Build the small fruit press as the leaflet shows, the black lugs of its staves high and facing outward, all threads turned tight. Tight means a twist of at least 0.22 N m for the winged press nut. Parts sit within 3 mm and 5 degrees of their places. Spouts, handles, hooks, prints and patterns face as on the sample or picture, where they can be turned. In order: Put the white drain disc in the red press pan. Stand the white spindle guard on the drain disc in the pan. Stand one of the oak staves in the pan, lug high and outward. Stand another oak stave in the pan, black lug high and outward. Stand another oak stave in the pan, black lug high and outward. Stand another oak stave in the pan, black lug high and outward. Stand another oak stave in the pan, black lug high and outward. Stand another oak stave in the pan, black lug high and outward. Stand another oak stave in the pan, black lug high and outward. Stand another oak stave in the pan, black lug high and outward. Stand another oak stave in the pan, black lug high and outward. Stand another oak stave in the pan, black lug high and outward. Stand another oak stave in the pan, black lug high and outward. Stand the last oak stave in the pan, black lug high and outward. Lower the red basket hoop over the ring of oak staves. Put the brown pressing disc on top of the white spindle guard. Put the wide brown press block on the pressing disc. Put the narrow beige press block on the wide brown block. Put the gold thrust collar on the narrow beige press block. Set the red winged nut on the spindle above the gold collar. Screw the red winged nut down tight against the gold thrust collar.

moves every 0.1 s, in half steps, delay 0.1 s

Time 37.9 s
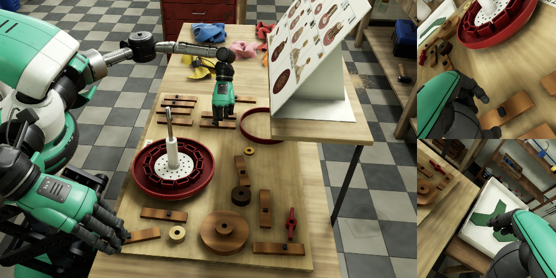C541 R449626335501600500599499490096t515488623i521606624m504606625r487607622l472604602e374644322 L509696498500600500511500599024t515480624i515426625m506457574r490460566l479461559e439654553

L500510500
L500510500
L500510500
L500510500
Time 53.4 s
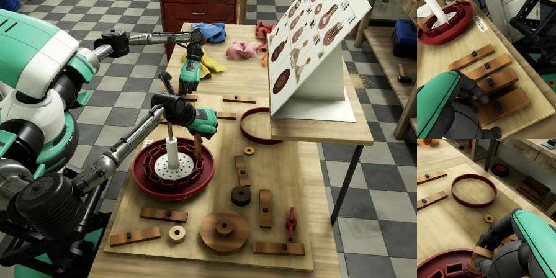C541 R493666447486593534594502533007t515533624i524554626m506556625r490543556l478542551e428632352 L474699544478597502511500599025t515481624i515426626m506456574r490460566l478461559e410659573

L500484504502502500500
L499480492
L497480486
L497486488
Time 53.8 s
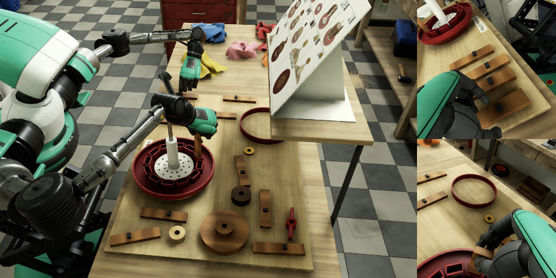C541 R493666447486593534594502533007t515533624i524554626m506556625r490543556l478542551e428632352 L474696545478597503512500599025t515481624i515426626m506456574r490460566l478461559e410659573

hold
hold
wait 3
L502500498
hold
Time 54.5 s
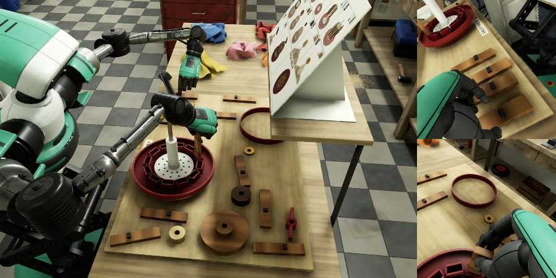C541 R493666447486593534594502533007t515533624i524554626m506556625r490543556l478542551e428632352 L474694544478597503512499599025t515481624i515426626m506456574r490460566l478461559e410659573

hold
L500500500
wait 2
L498504500
L498508500500498500500
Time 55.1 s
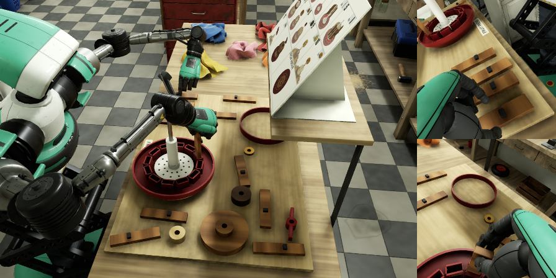C541 R493666447486593534594502533007t515533624i524554626m506556625r490543556l478542551e428632352 L474695544478597503512499599025t515481624i515426626m506456574r490460566l478461559e410659573

L498510502
L498508502498496500500
L498508500
L500510500
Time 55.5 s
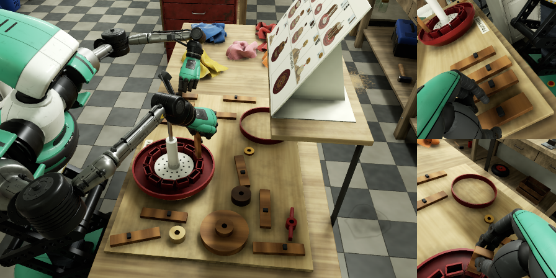C541 R493666447486593534594502533007t515533624i524554626m506556625r490543556l478542551e428632352 L474697544478597502510500599025t515481624i515426626m506456574r490460566l478461559e410659573

L500510500
L500510500
L500510500
L500510498
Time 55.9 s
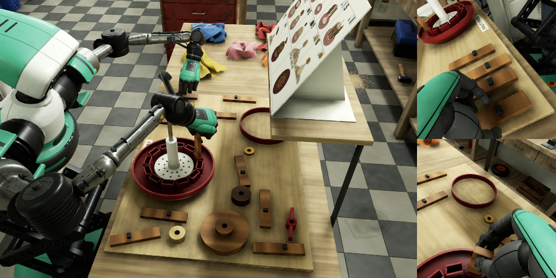C541 R493666447486593534594502533007t515533624i524554626m506556625r490543556l478542551e428632352 L474699544477597502510500599025t515481624i515426626m506456574r490460566l478461559e409659574

L500508498
L498508500
hold
hold
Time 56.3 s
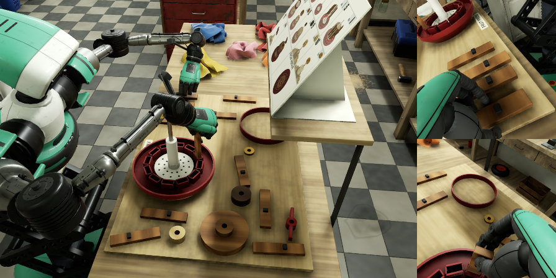C541 R493666447486593534594502533007t515533624i524554626m506556625r490543556l478542551e428632352 L474700544478597502510500600024t515480624i515426626m506456574r490460566l478461559e409660574

L500504500
hold
Rt501512497i498493497m500494497 Lt500497500i500504500
Rt500504499i499497499m500498499 L500502500t500495500i500506500
Rt500499500i500501500m500501500
Rt500499500i500502500m500502500 Lt500495500i500507500
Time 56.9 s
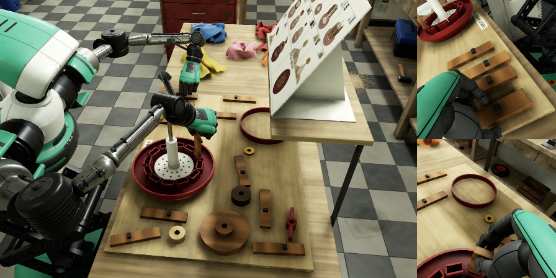C541 R493666447486593534594502533008t515532624i524555626m506556625r490543556l478542551e428632352 L474700544478597502510500600022t515480625i515429626m506456574r490460566l478461559e409660574

R500498500t500499500i500502500m500502500 Lt500494500i500506500
R500492500t500498500i500502500m500503500 Li500507500
R500484500t500495500i500507500m500507500r500499501l500499501 Lt500493499i501507499
R500474500t500490500i500514500m500512500r500499502 Lt500492499i501507499
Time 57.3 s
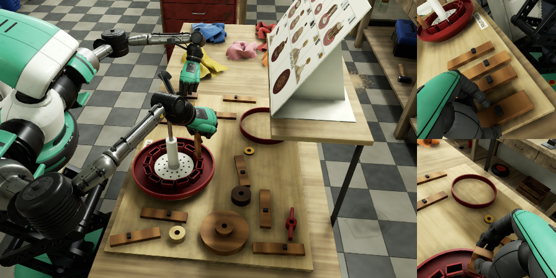C541 R493665447485593534594502533013t515530624i524557626m506559625r490543556l478542551e428632352 L474700544478597502510500600018t515479625i515436626m506456574r490460566l478461559e409660574

R500464502i500513500m500511500r500498506l501498505 Lt500491498i501506498
R495454513499500494500t500496500r500499504l501499504 Lt501482496i502514496m500500497r500499498l501499498
R489448525499498486500m500503500r500498506l501498504 Lt502474493i504521492r500500497
R475454549497496474500r500499505l500500504e492462515 L498502498t502472492i504522491m500500497l501499497
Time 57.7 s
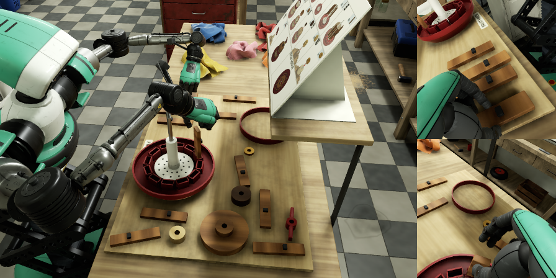C541 R493657448488593534594500533034t515521624i524571626m506571625r490541561l479540555e428630354 L474700544478597502510500600016t516478625i516438625m506456573r490460565l479461559e409660574

R465462568494496464500l500500504 L498498498m500500497r500500497
R458474581494494458500 L500478498m500500497r500500497l501500498
R457484585495494456500r500500501 L503456492496498502500t503477494i500519493m500500497l500500498
R454502583495494456500 L515442470490492515500t504485497i499513496m500500497r500500497l500500498
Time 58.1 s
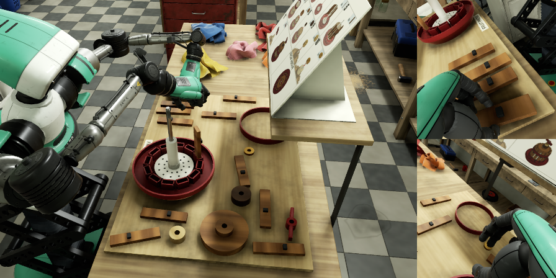C541 R486650462511595530590477537034t515522624i524571626m506571625r490540565l478539559e427621358 L474698544477597502510500600014t514477624i519438626m506456569r490460561l479460556e409660574

R456516581495494456500 L526442445483486528500t505487498i499511497m500500497l500500498
R458526581493494456500 L537452426478482538500t504486497i501512496m500500497r500499497l500499498
R460528581493496456500e520482572 L540462417474478543500t502487497i501512496m500500497l500499498e568514461
R458526583495496456500e521484582 L539466413473478545500t500486497i501513496r500499498l500499498
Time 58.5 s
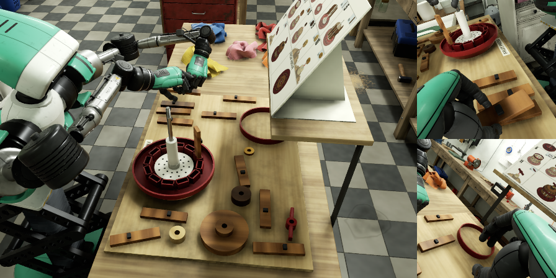C541 R478654479539588527577453542034t515522624i524571626m506571625r490540566l478539560e429616368 L479687531458590486498514599015t517477625i516437626m507456565r490460558l478460553e419662569

R458520583495494456500e519490588 L539466413473476545500m500499498r500499498l500499498
R462518576496494460500e516496593 L535468416472478543500t500484496i502515495
R469518566496494464500 L534472422474478541500t501481495i503518494r500499499
R489520547498496476500 L528478439479482532500t501479495i503520493r499498499
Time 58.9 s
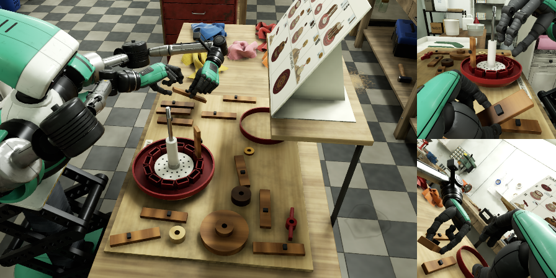C541 R471658496562574526559434547034t515522624i524571626m506571625r490540566l478539560e433614387 L486679513437568462476529593015t516477625i515437626m507455563r490459556l478458551e431665561

R505522528499498488500 L520484456486488524500t502477494i504522492
R511514511 L509490475493494511500t501480495i503520493
Lt500487497i502513496
L498498498500498500500t500488497i502512496
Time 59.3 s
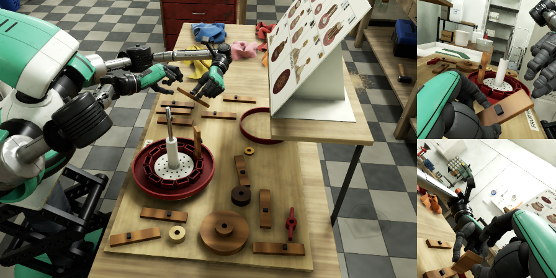C541 R472661501568569526553430548034t515522624i524571626m506571625r490540566l478539560e435616395 L490676504431554452465533588015t516476625i515437626m507455563r490457556l478458551e434668557

hold
hold
R508514499504500500500t500503500i500495500m500497500
R516526500506498499500t500505500i500493500m500495500
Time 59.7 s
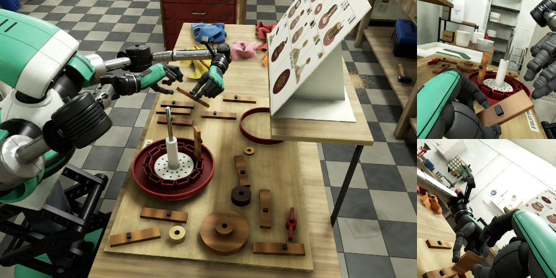C541 R472661501568569527552430548034t515522624i524571626m506571625r490540566l478539560e435616395 L489675504431554451464532587016t516477625i515437625m507455563r490457556l478458551e434668557

R521530504506498497500i500493499m500495500e511520509
R521524508t500504500i500493499m500495500
R515520507t500504500i500494500m500495500
R511512505t500504500m500495500
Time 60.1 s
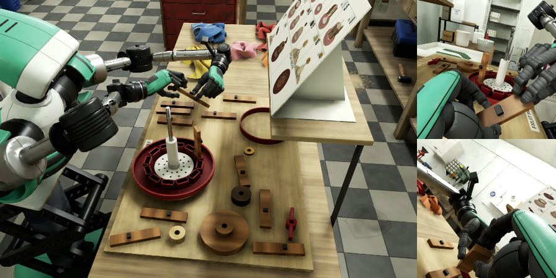C541 R476667502568567530551428546021t515527624i524562625m506565625r490540566l478539560e437619397 L489675504432554452464532587016t516477625i515437625m507455563r490457556l478458551e434668557

R506506501t500504500i500495500m500495500 L500500500
Rt500504500i500494500m500495500
Rt500504500i500494500m500495500
Rt500504500m500495500
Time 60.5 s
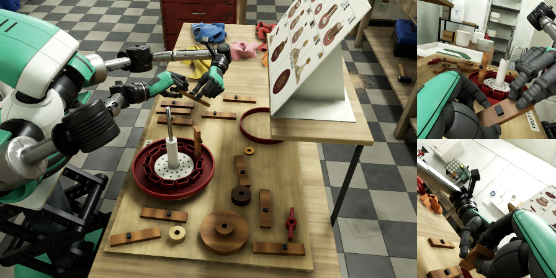C541 R477668503568567530551428546011t515532624i524557626m506559626r490540566l478539560e438621397 L490676504432554452464532587016t516477625i515437625m507455563r490457556l478458551e434668557

Rt499500500i499500499m500495500
Rt500502499i499496499m500499499
Rt501509497i498494498m500498498r500500499l501500499
Rt501516495i498491497m500496497r500500497l501500497
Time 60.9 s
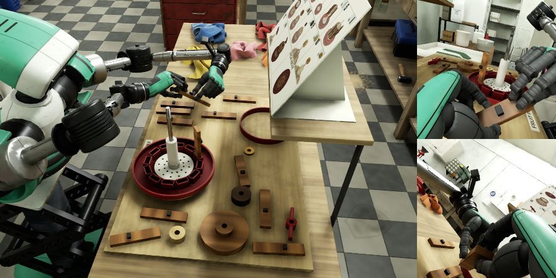C541 R477668503568567530551428546010t515531625i524555626m506556626r490540566l478539560e438621397 L489676504432554452464532587016t516477625i515437625m507455563r490457556l478458551e434668557

Rt502519494i498490496m500493496 Lt500490499i501509498
Rt501517495r500500497 L500498500t500497499i500503499
Rm499493497r500500497l501500498 L500496500t500501500i500499500
Rl501500498 Lt500501500i500499500
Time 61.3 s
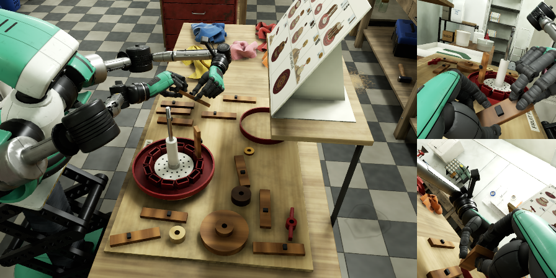C541 R477668503568567530551428546007t515533624i525554626m507556625r490540563l479539557e438621397 L490676504432554451464532587017t515478625i515436626m507455563r490457556l478458551e434668557

Rr500500497l500500498 L500496502t500502500i500498500
Rt502517495r500500497l500500498 L511486509i500498500
R500498496500500502500 L520478518502502498500t501505500i500493500m500500502r500501501l500501501
R506490477497496512500r500501497l500501498 L512482517507508487500t500504500i500491500m500499504r500501502
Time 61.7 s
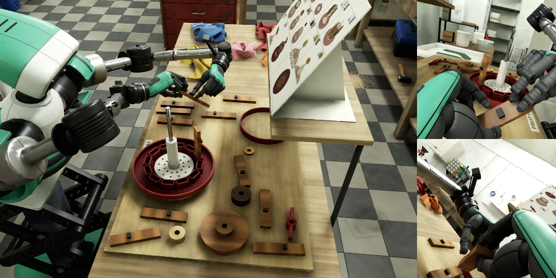C541 R477668503568567530551428546007t514533624i525554626m506556625r490540559l479539554e438621397 L491674506432554452464532587020t515480625i515434626m507455563r490457556l478458551e435668556

R511482455492490523500e483474431 L493496509513516474500t500501500m500502507r500502506l501502505
R519472428488486535500e466458401 L469512495521520466500t500498500m500502508r500501504l501501503
R519466412485482546500r499501499l500501499 L452526487524522461500m500501507r501502504l501501506
R517464414485482546500 L450530485520520464500r500501505
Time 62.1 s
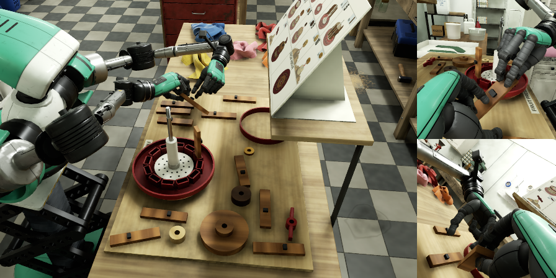C541 R480665492552581529560442555007t514533624i525554626m506556625r490541557l479540552e434616385 L489675507439571466480528594025t515482625i515426626m507457571r490459561l478460555e436665556

R514466426488482539500e449464435 L457528488517518468500l501501504
R517468432490484537500t503517495r500502499l500501499e470492447 L461528490517516472500l500500502
R521470429488486537500e500534444 L461528488517518472500r500500502
R520472425486484540500e519558452 L458528486517518470500
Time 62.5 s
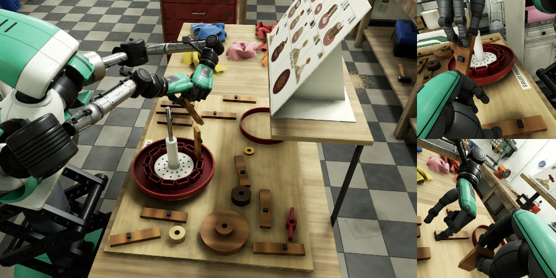C541 R482659476524594525566465566007t515533625i525554626m506556625r490542556l478542551e425610369 L480682505454587484498517599025t516481625i515425626m507456574r490460565l479461559e429664562

R520474420484480544500e523558467 L454532487517518468500
R519474416485478548500 L452536487519518468500
R513486430486482540500 L461538490515516474500
R506516459491488525500 L477540494508510485500
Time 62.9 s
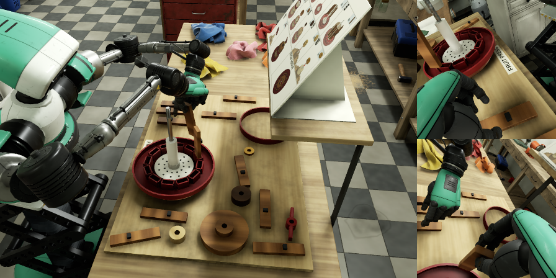C541 R486653459491598517564493577007t515533625i525554626m506556625r490543556l478542551e429621362 L472689503474597501513502599025t516481625i515425626m507456574r490460566l478461560e422663567

R500530484 L492534499
R500520498
hold
R498500500
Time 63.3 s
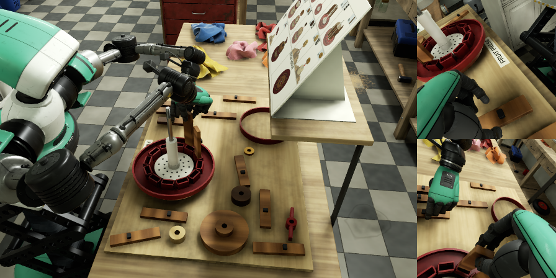C541 R486657455483598513561500579007t515533625i525554626m506556625r490543556l478542551e431625361 L470695503478597504516500599025t516481625i515425626m507456574r490460566l478461560e420663569

hold
R500502500498502500500 L500502500
R502506502496506502500 L500504500
R504508504494510503500 L500506500
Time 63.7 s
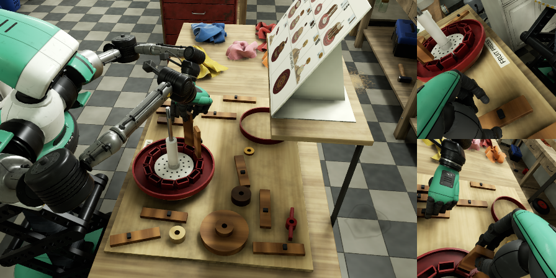C541 R486658455483598513562500578007t515533625i525554626m506556625r490543556l478542551e431625362 L470695503478597504516500599025t516481625i515425626m507456574r490460566l478461560e420663569

R502510504494510503500 L502506500
R502510502494508501500 L502506500
R500510500496506500500 L500504500
R500510500 L500504500
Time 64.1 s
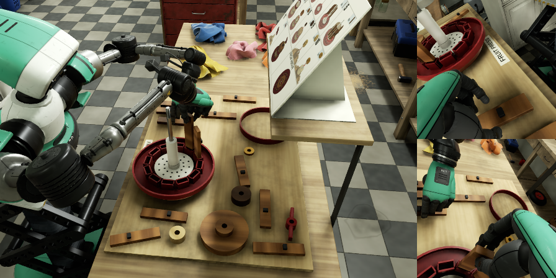C541 R487660455483598510567504574007t515533625i525554626m506556625r490543556l478542551e431624363 L470696503478597504516500599025t516481625i515425626m507456574r490460566l478461560e420663568

R498510500 L500506500
R500510500e498498498 L500506500
R500512500 L498506500
R498510500 L498506500
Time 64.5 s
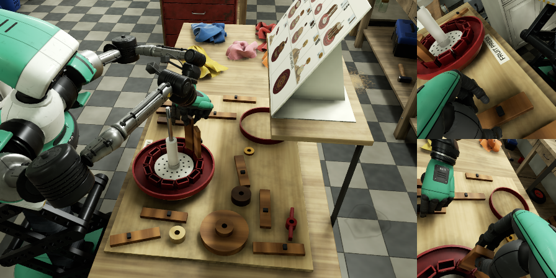C541 R487662455483598510568505573007t515533625i525554626m506556625r490543556l478542551e431624363 L471698503478597504516500599025t516481625i515425626m507456574r490460566l478461560e420664568

R498510500 L498506500
R500510500 L500506500
R500512500 L500506500
R500512500 L500506500
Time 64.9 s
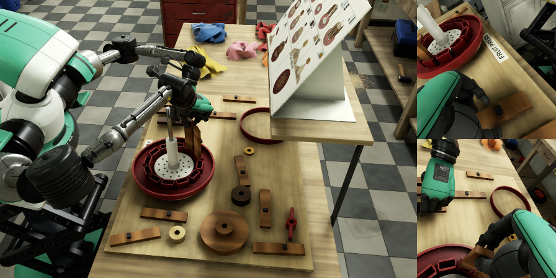C541 R487665456483598510568505574007t515533625i525554626m506556625r490543556l478542551e431624363 L470699503478597504516500599025t516481625i515425626m507456574r490460566l478461560e419664569

R500510500 L500504500
R498508500t504517494 L500504500
L500506500
hold
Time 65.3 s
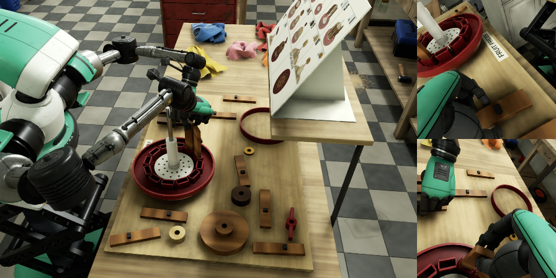C541 R487667456483598510568505574007t515533625i525554626m506556625r490543556l478542551e431625363 L471700503478597504516500599025t516481625i515425626m507456574r490460566l478461560e419664569

R500500500
L500502500t499500500
R500500500
hold
Rt502509497i499495498m500496498 Lt499494500i500506500
Rt500501500i500499500m500499500 L500500500
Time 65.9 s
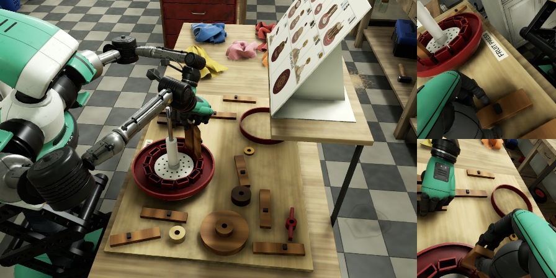C541 R487667456483598510568505574007t515533624i525554626m506556625r490543556l478542551e431625363 L471700503478597504516500599025t516481625i515425626m507456574r490460566l478461560e419664568

Rt500499500i500501500m500501500 Li500506500
Rt500499500i500502500m500502500 Lt500493499i500506499
R500496500t500499500i500503500m500503500 L498502498t500493499i500506499
R500490500t500498500i500503500m500503500 Li500506500
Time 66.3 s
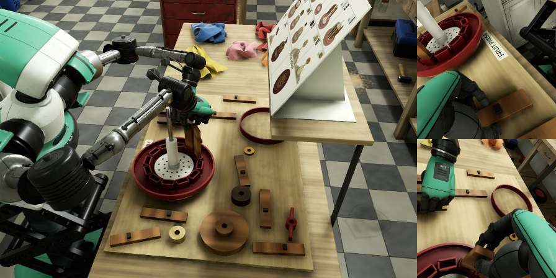C541 R487667456483598510568505574011t515531625i525556626m506558625r490543556l478542551e431625363 L471700503478597504516500599017t515476625i515433625m507456574r490460566l478461560e419664569

R500478500t500493500i499511500m500509500r500498504l500498503 Lt500494499i500503500
R500468500t500490500i499514500m500512500r500499504l500499503 Lt501485497i502511497m500500498r500499498l501500498
R500462500t500493500r500498507l501498506 Lt502477493i503519493m500500497r500500497
R500464500t500497500l501500504e495484507 Lt502475492i503520492l501500497
